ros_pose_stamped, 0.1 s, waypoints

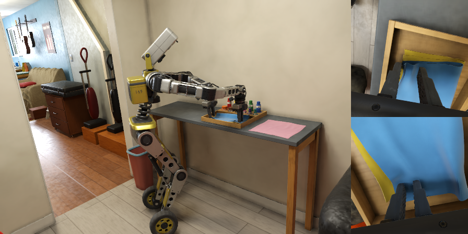R 558 -265 27, 0 0 -100, 88 48 1, 14. L 419 -108 43, 14 8 -99, 87 48 15, 28. Base. Camera -259 -1787 598, 23 93 -29, 96 -26 -9
right_pose: {position: {x: 0.5580, y: -0.2655, z: 0.0265}, orientation: {x: 0.510, y: 0.860, z: 0.003, w: 0.001}}
right_gripper: {position: 0.0138}
left_pose: {position: {x: 0.4191, y: -0.1083, z: 0.0429}, orientation: {x: 0.508, y: 0.858, z: 0.067, w: 0.039}}
left_gripper: {position: 0.0276}
base: {forward: 0.0000, left: 0.0000, turn_left: 0.000}

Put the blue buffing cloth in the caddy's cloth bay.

right_pose: {position: {x: 0.5579, y: -0.2659, z: 0.0241}, orientation: {x: 0.510, y: 0.860, z: 0.001, w: 0.000}}
left_pose: {position: {x: 0.4192, y: -0.1085, z: 0.0570}, orientation: {x: 0.509, y: 0.858, z: 0.056, w: 0.033}}
left_gripper: {position: 0.0236}
